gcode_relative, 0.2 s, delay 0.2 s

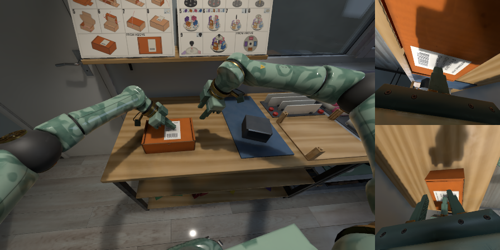R 556 -177 196, 34 26 -90, -94 14 -31, 44. L 592 -53 100, -10 -60 -79, 99 -16 0, 0. Base. Head -14 46. Camera 180 -19 530, 67 -17 -72, -25 -97 0

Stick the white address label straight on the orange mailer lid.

T1 G91 G1 X0.9 Y-5.0 Z1.3 A0.0 B0.0 C0.0 S50.0
T2 G91 G1 X-0.1 Y0.1 Z-0.3
